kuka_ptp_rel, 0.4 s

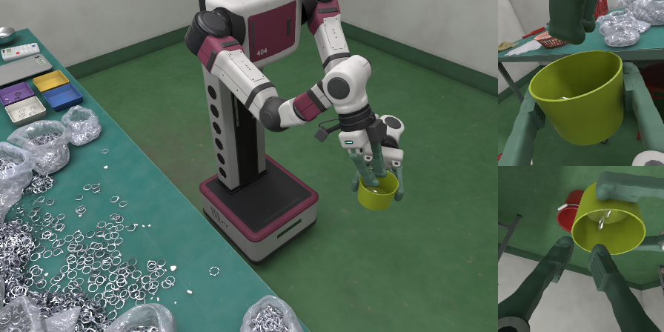R joints 61 7 82 12 -111 9, 626 -170 148, 47 8 -88, -17 99 0, 18. L joints 50 -12 32 -81 38 -106, 623 -142 87, 51 -86 -3, -86 -51 0, 79. Torso joints 595. Camera 917 -704 708, -59 43 -68, 62 78 -5

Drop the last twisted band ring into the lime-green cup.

R: PTP_REL {A1 4.30, A2 12.58, A3 -15.72, A4 10.09, A5 2.47, A6 -5.78}
L: PTP_REL {A1 -0.27, A2 0.03, A3 0.54, A4 -0.40, A5 0.08, A6 0.43}
L: GRIP(73.9)
